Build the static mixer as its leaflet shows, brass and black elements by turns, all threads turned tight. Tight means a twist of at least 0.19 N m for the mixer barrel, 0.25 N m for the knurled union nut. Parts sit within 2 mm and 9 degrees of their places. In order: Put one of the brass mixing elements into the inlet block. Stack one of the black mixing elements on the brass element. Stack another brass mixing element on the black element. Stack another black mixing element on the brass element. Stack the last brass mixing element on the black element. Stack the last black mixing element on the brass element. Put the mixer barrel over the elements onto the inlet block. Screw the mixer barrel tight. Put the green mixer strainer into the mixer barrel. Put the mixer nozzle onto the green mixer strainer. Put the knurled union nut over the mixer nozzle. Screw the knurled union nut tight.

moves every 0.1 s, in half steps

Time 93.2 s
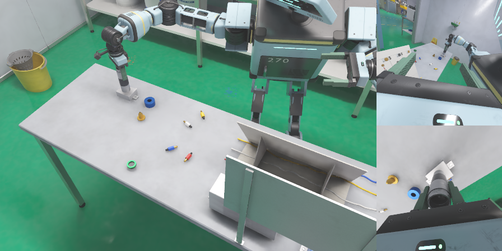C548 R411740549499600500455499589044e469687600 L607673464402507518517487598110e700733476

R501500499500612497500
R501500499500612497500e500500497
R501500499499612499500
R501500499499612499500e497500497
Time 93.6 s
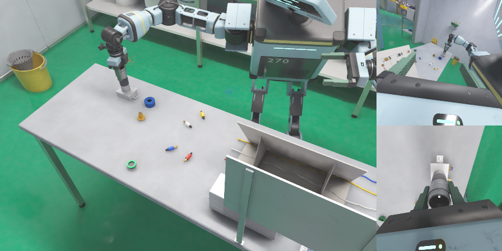C548 R411740549500600501537499593044e469687599 L607673464402507518517487598110e700733476

R500500497499612499500
R500500497499612499500e499502499
R500500497499612499500
R500500497499612499500
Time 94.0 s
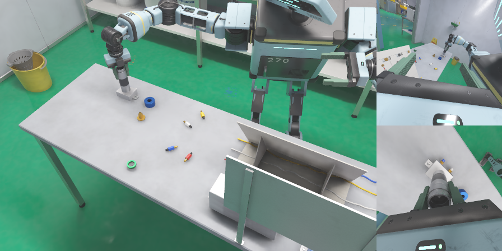C548 R411740549500600501594500533044e469687599 L607673464402507518517487598110e700733476

R500500497499612499500e500500500
R500500497499610499500
R500500497499592499500
R500500497499568499516
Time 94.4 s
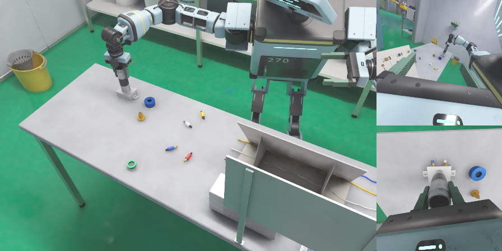C548 R411741549500600500592501461044e469686599 L607673464402507518517487598110e700733476

R500500497499538499500
R500500500499510499500
R499500501500476500500e499506499
R500500503500446500500
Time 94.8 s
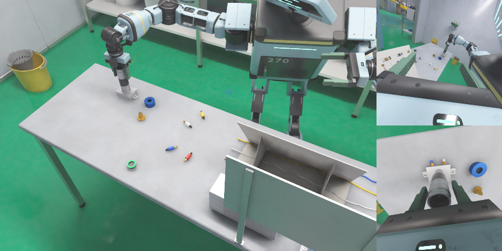C548 R411741549500600500593500463060e469686599 L607673464402507518517487598110e700733476

R500500500500418500500
R500500500500398500500e499504499
R500500500500390500500
R500500500499388501500
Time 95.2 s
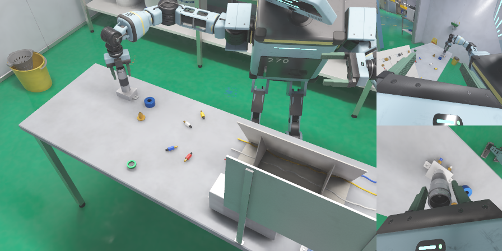C548 R411740549500600500592500538060e469687599 L607673464402507518517487598110e700733476

R500500500499388501500e500506503
R500500500499388501500
R500500500499388501500
R500500500500388500500e501506501
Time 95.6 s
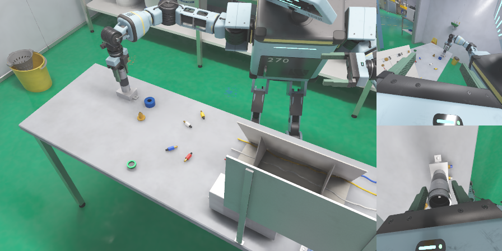C548 R411740549500600500532500595060e469687599 L607673464402507518517487598110e700733476

R500500500500388500500
R500500500499388501500
R500500500499388501500
R500500500499388501500e500506500
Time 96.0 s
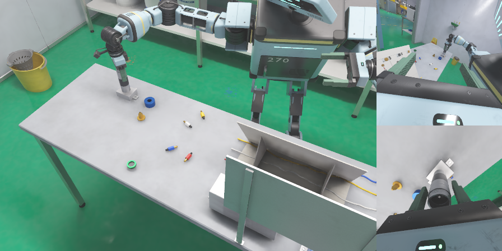C548 R411740549500600500449500586060e469687599 L607673464402507518517487598110e700733476

R500500500499388501500
R500500500500390500500
R500500500501388501500e500504500
R500500500499388501500
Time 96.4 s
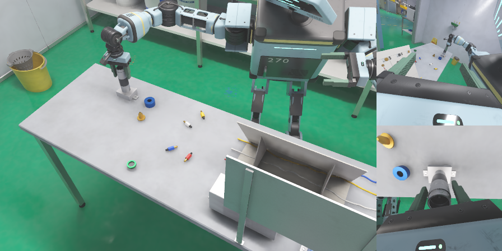C548 R411741549500600500402500519060e469688599 L607673464402507518517487598110e700733476

R500500500499388501500
R500500500500388500500e501504501
R500500500500388500500
R499500499500390500500
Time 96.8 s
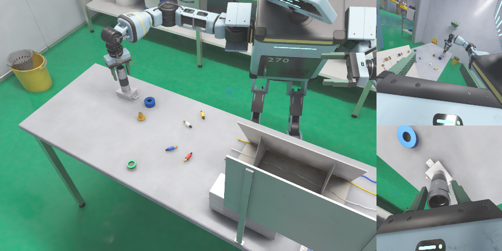C548 R411741549500600500421500439060e469689599 L607673464402507518517487598110e700733476

R500500500500410500500
R500500500500432500473e500506500
R500500500499464501500
R500500500500488500500
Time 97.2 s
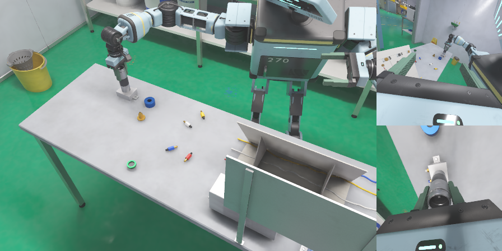C548 R411741549500600500453500412043e469689599 L607673464402507518517487598110e700733476

hold
hold
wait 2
R499500499500526500500
R499500499500556500500
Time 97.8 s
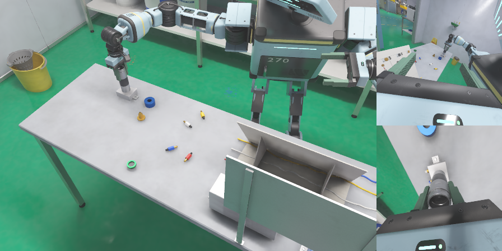C548 R411741549500600500442500419043e469689599 L607673464402507518517487598110e700733476

R499500499500584500500
R499500499500604500500e500500500
R499500499500612500500
R500500500501614499500
